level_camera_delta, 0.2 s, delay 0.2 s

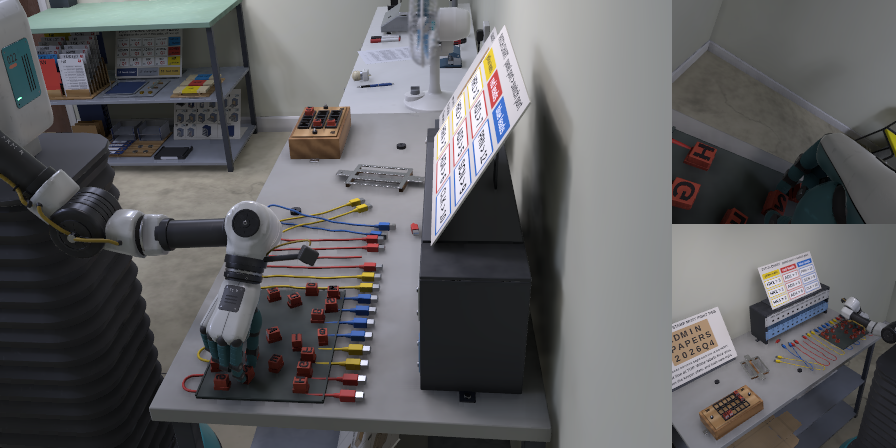R -187 702 832, 0 100 0, -36 0 -93, 8, tips 15 30 125, 15 63 126, 7 43 75, -10 40 66, -22 39 60. Base. Camera 1570, -3 48 88, 100 7 0

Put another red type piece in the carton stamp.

R500493500500500500492t501509497i501491497m500500497r500500497l501500497 B500500500
